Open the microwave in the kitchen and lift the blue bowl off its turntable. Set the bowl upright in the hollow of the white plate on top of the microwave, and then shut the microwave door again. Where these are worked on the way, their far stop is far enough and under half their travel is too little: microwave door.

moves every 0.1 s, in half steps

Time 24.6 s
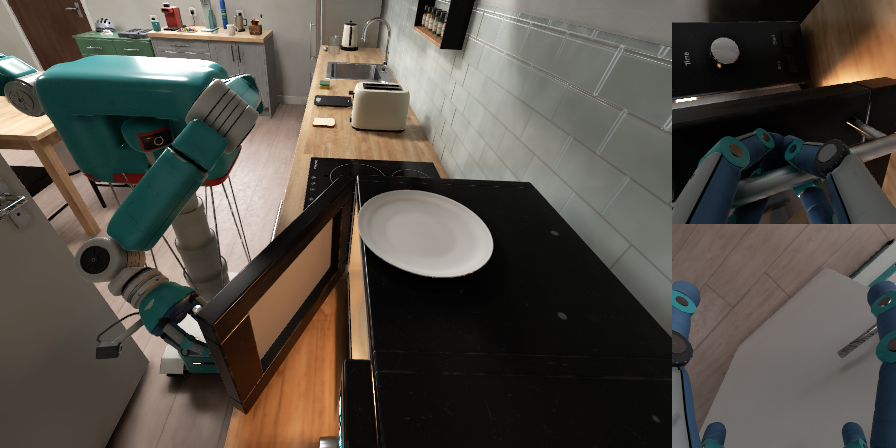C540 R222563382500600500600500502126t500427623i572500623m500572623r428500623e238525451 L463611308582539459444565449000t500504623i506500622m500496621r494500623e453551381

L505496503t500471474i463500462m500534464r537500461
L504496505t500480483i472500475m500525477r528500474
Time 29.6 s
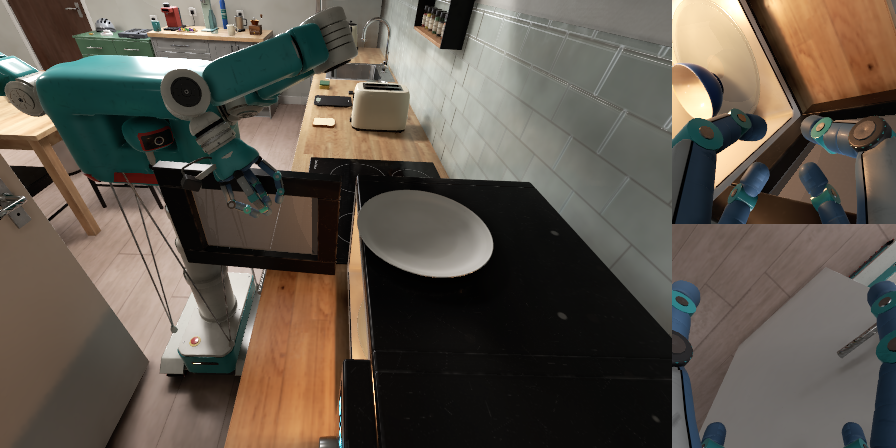C540 R222563382500600500600500502126t500427623i572500623m500572623r428500623e238525451 L473584365554582485419547466034t500524623i524500623m500476623r476500623e496527419

L498498530
L498498517
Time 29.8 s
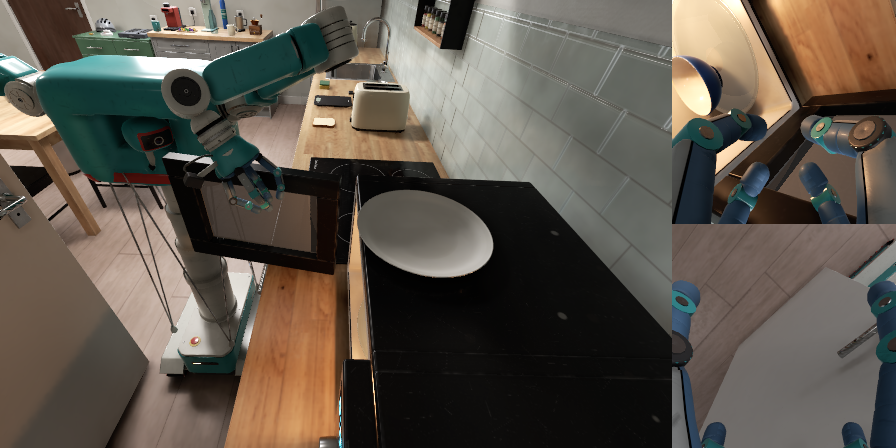C540 R222563382500600500600500502126t500427623i572500623m500572623r428500623e238525451 L472584367555582485419548466034t500524623i524500623m500476623r476500623e497527420

L501496507502500499500
hold
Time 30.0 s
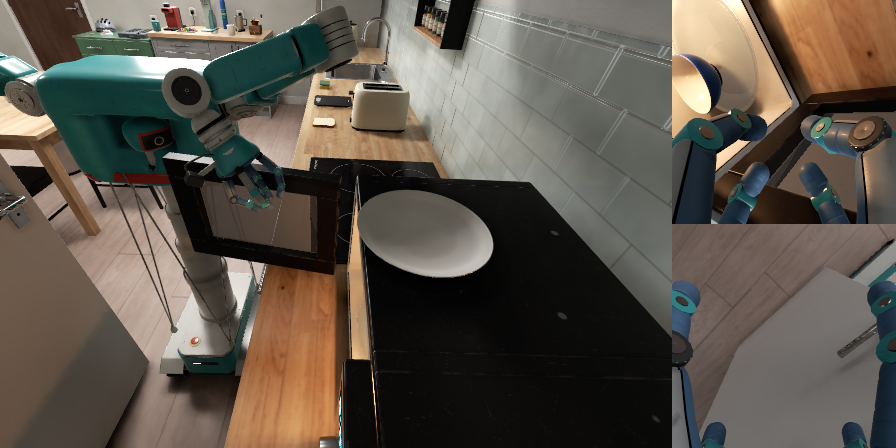C540 R222563382500600500600500502126t500427623i572500623m500572623r428500623e238525451 L473584368556582486420549467034t500524623i524500623m500476623r476500623e497527421

hold
hold
hold
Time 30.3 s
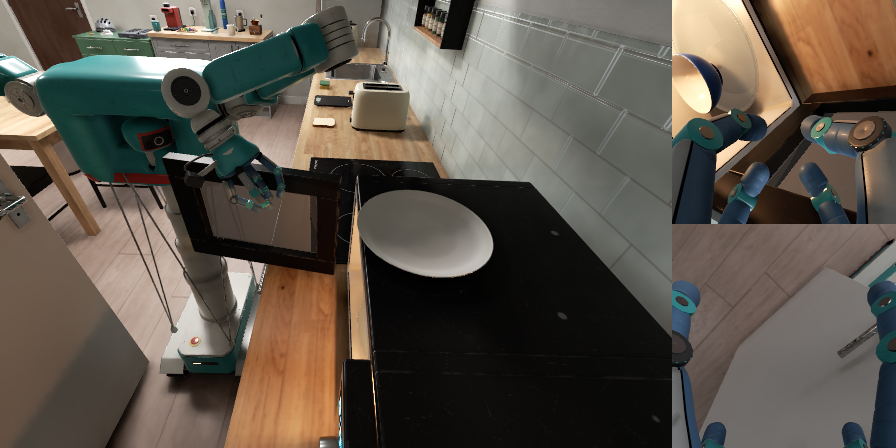C540 R222563382500600500600500502126t500427623i572500623m500572623r428500623e238525451 L473584367556582486420549467034t500524623i524500623m500476623r476500623e497526420

L508500481496498495500t500508500i508500500m500491500r492500500e490494490
L518504455491496489500t500515500i515500500m500485500r485500500
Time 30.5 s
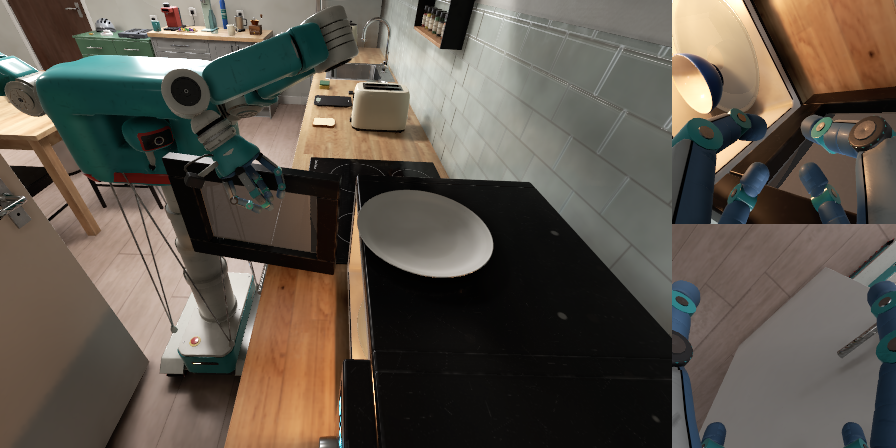C540 R222563382500600500600500502126t500427623i572500623m500572623r428500623e238525451 L473584366557581485420550466037t500526623i525500623m500475623r475500623e496526420

L528506433487494484500
L536510424486494483500
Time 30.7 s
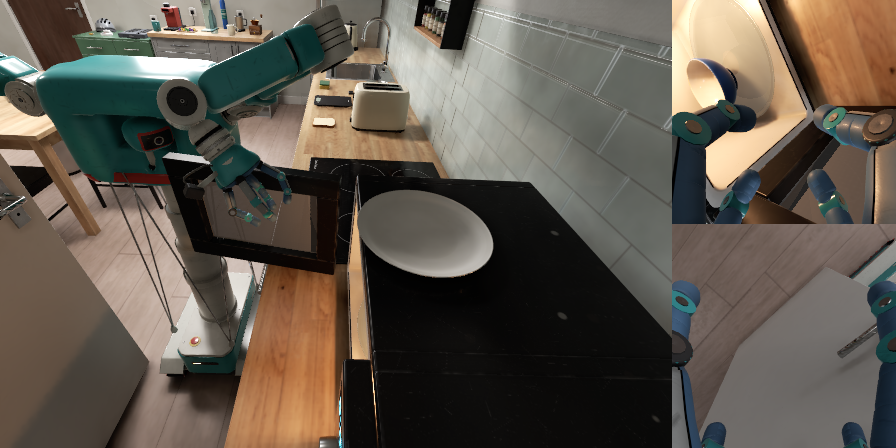C540 R222563382500600500600500502126t500427623i572500623m500572623r428500623e238525451 L476585359562577483424553462058t500536623i535500623m500465623r465500623e494526416

L543512416482496481500
L546512414481498480500
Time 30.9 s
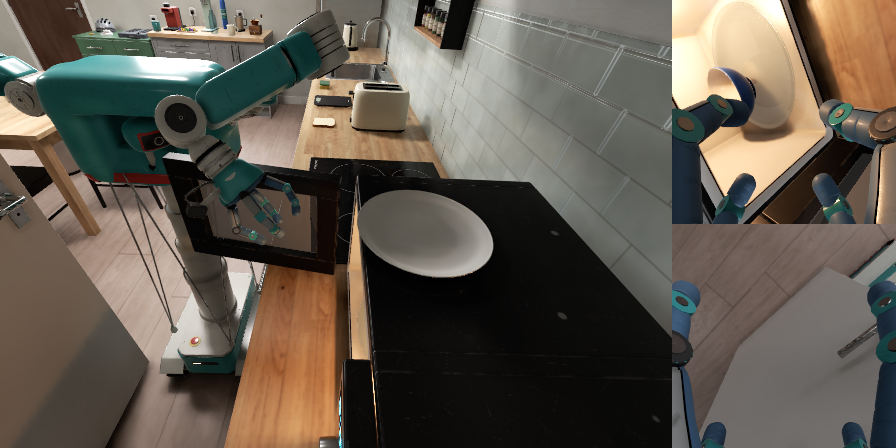C540 R222563382500600500600500502126t500427623i572500623m500572623r428500623e238525451 L481586350567571480429555457063t500539623i538500623m500462623r462500623e492528412

L544510421481498482500e479516465
L538510433483500485500e482514471
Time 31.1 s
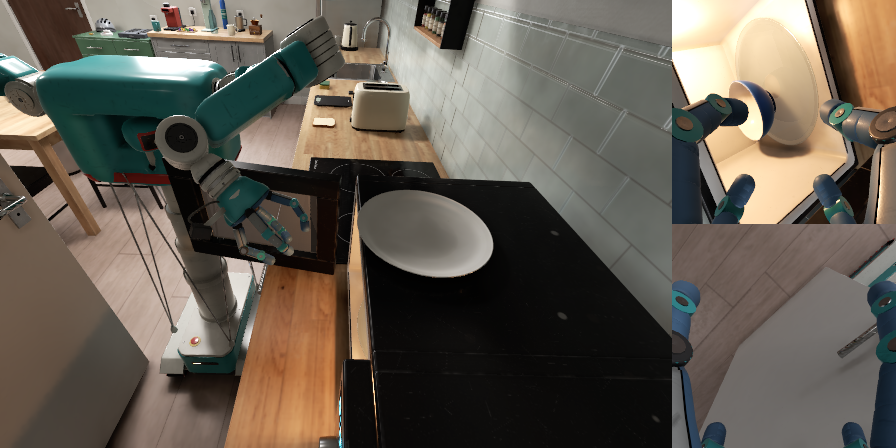C540 R222563382500600500600500502126t500427623i572500623m500572623r428500623e238525451 L486588341572565477433557452064t500539623i539500623m500462623r461500623e489530408

L530506448486500489500
L521504462489500493500
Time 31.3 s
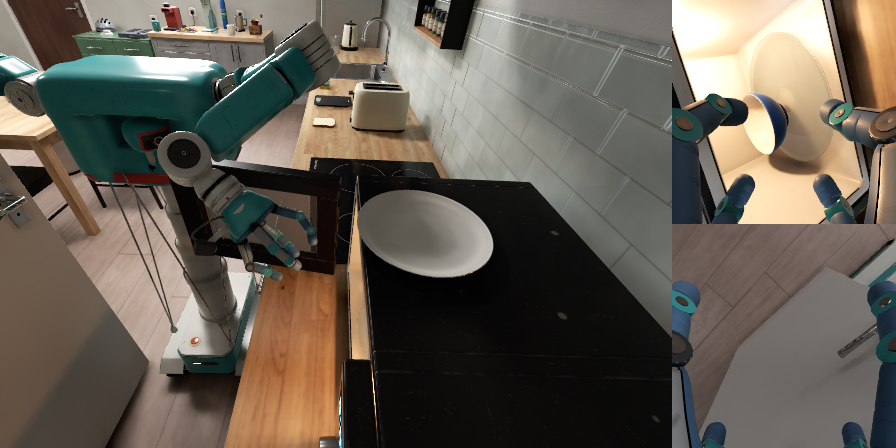C540 R222563382500600500600500502126t500427623i572500623m500572623r428500623e238525451 L490588335575560473436558449064t500539623i539500623m500462623r461500623e487532405

L511502481
hold
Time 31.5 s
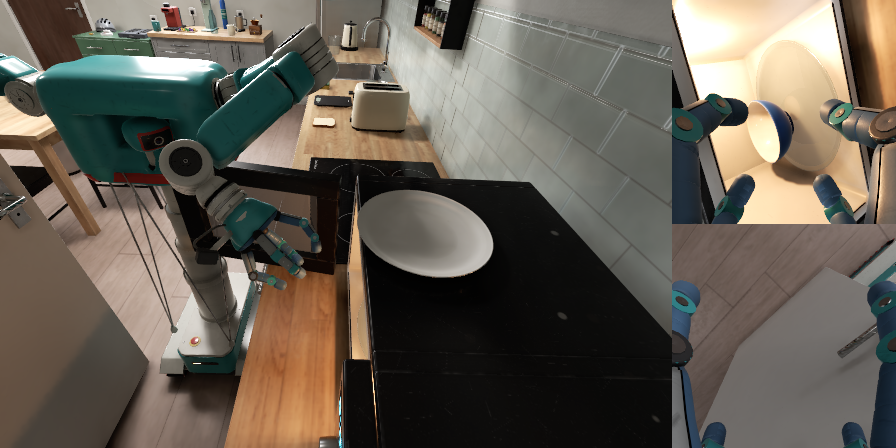C540 R222563382500600500600500502126t500427623i572500623m500572623r428500623e238525451 L491589332576559472437557448064t500539623i539500623m500461623r461500623e487533404

L500496503499500498500
hold
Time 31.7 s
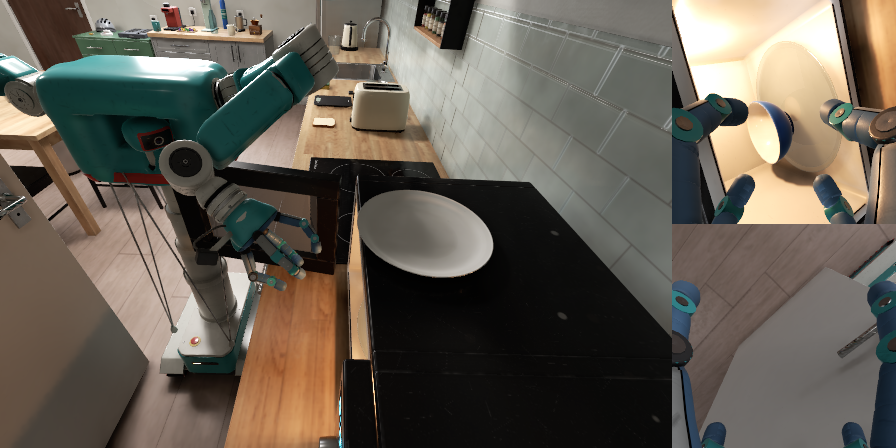C540 R222563382500600500600500502126t500427623i572500623m500572623r428500623e238525451 L491589332576558472437557448064t500539623i539500623m500461623r461500623e487533404

hold
L501498502
R501494502
